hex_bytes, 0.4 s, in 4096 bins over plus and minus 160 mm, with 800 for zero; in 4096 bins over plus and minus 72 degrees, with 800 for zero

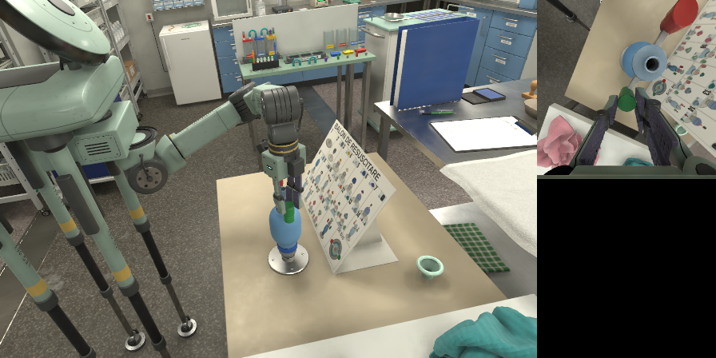R -2 500 622, 0 100 0, 77 0 64, 27. Base. Camera 767, -5 57 82, 100 10 0

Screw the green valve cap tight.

800800800800800800B00800800800
